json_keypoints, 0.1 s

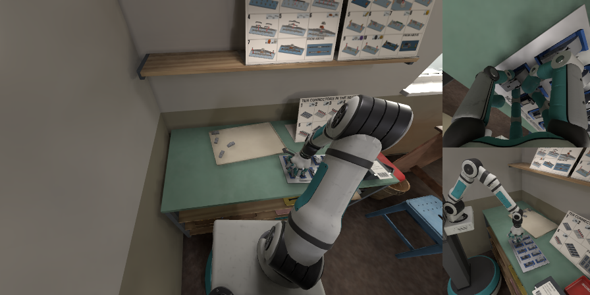R 480 -234 32, -5 6 -100, 3 -100 -7, 21, tips 0 -19 147, 25 -8 108, 9 15 147, -12 16 148, -25 -9 108. Base. Camera 19 187 794, 64 1 -77, 1 -100 0
{"arm": {"points": [486.3, -242.2, 151.2, 479.6, -213.9, 33.0, 480.9, -255.0, 30.3], "thumb": [0.0, -18.8, 146.7], "index": [25.3, -8.1, 108.2], "middle": [9.5, 14.6, 147.4], "ring": [-11.9, 15.6, 148.2], "little": [-25.4, -8.7, 108.3]}, "base": [0.0, 0.0, 0.000]}

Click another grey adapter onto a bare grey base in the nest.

{"arm": {"points": [486.3, -242.6, 149.9, 479.7, -217.1, 31.5, 480.8, -252.5, 29.1], "thumb": [0.0, -9.8, 142.7], "index": [25.4, -8.1, 108.1], "middle": [14.3, 14.3, 148.2], "ring": [-10.9, 11.6, 146.2], "little": [-25.6, -8.5, 109.0]}, "base": [0.0, -0.2, 0.000]}
